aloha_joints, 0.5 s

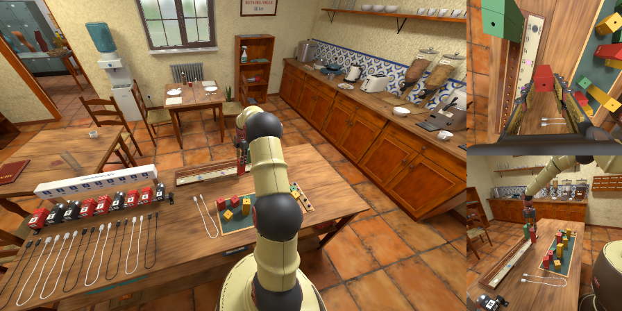R joints 32 31 23 70 0 57 -117, 612 -367 193, -2 1 -100, -100 10 2, 39. Torso joints 250. Base. Camera 44 137 947, 58 -45 -69, -61 -79 0
[0.565, 0.545, 0.397, 1.221, 0.002, 0.993, -2.039, 0.30, 0.250, 0.000, 0.000, 0.000]

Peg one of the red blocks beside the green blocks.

[0.589, 0.935, 0.210, 0.791, 0.010, 1.202, -1.788, 0.00, 0.250, 0.000, 0.000, 0.000]
